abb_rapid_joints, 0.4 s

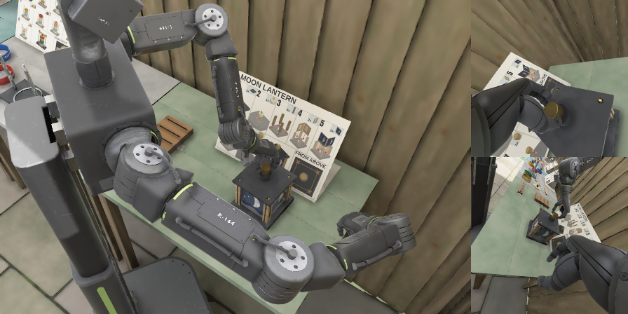R joints 69 61 -85 68 124 -74 -96, 503 -361 1054, 0 0 -100, -3 100 0, 18, tips 12 17 105, 13 61 105, 5 36 62, -8 33 55, -18 33 50. L joints 89 7 -129 105 36 -64 119, 451 -27 992, -1 0 -100, -99 12 1, 24, tips 13 -20 104, 20 -58 105, 5 -57 105, -8 -34 53, -18 -33 48. Torso joints 914. Base. Camera 18 -743 2020, 27 59 -76, 91 -41 1
T_ROB_R: MoveAbsJ [69.3,60.8,-85.0,68.0,124.2,-73.9,-95.5], vmax, fine, tool0;
T_ROB_R: g_MoveTo 18.5;
T_ROB_R: Set_thumb [12.5,17.4,104.6];
T_ROB_R: Set_index [12.8,60.9,105.2];
T_ROB_R: Set_middle [5.5,36.2,62.4];
T_ROB_R: Set_ring [-8.4,33.3,54.9];
T_ROB_R: Set_little [-18.1,33.0,50.2];
T_ROB_L: MoveAbsJ [89.3,7.0,-129.2,105.2,35.7,-64.4,118.6], vmax, fine, tool0;
T_ROB_L: g_MoveTo 24.4;
T_ROB_L: Set_thumb [13.5,-20.5,104.4];
T_ROB_L: Set_index [20.0,-57.6,105.3];
T_ROB_L: Set_middle [4.9,-57.4,104.8];
T_ROB_L: Set_ring [-8.4,-34.3,53.4];
T_ROB_L: Set_little [-17.6,-33.1,48.1];
Set_torso [913.8];
Set_base [0.0,0.0,0.0];

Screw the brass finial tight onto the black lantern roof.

T_ROB_R: MoveAbsJ [69.2,60.8,-84.9,67.7,124.3,-74.0,-95.9], vmax, fine, tool0;
T_ROB_R: g_MoveTo 18.3;
T_ROB_R: Set_thumb [12.6,17.3,104.6];
T_ROB_R: Set_index [12.7,61.0,105.3];
T_ROB_R: Set_middle [5.4,36.2,62.0];
T_ROB_R: Set_little [-17.9,33.0,50.3];
T_ROB_L: MoveAbsJ [97.8,11.2,-141.0,100.2,20.3,-12.9,85.3], vmax, fine, tool0;
T_ROB_L: g_MoveTo 9.0;
T_ROB_L: Set_thumb [12.5,-32.5,101.4];
T_ROB_L: Set_index [19.0,-50.6,103.3];
T_ROB_L: Set_middle [5.2,-52.4,103.0];
T_ROB_L: Set_ring [-8.3,-34.2,50.3];
T_ROB_L: Set_little [-17.5,-33.1,45.0];
